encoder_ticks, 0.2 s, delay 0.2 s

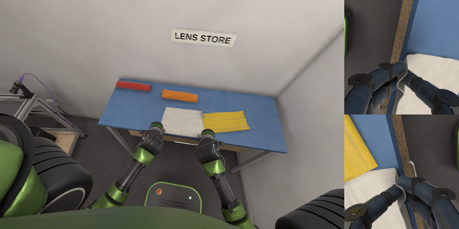R joints -30 -22 124 -37 -55 -133, 422 -109 903, 31 0 -95, -94 13 -31, 0, tips 0 -6 146, 12 3 147, -12 3 147. L joints -25 -24 125 -33 -52 -138, 420 137 902, 31 0 -95, 94 14 31, 0, tips 0 6 146, 12 -2 147, -12 -4 147. Torso joints 680. Base. Camera 98 12 1670, 51 9 -86, 17 -99 0
1702,1798,3457,1625,1418,535,0,0,-6,146,12,3,147,-12,3,147,1768,1772,3473,1671,1459,483,0,0,6,146,12,-2,147,-12,-4,147,680,0,0,2048

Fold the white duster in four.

1783,1951,3429,1783,1215,363,0,0,12,136,12,-11,140,-12,-12,140,1832,1927,3450,1813,1233,318,0,0,-13,136,12,11,140,-12,12,139,680,0,0,2048
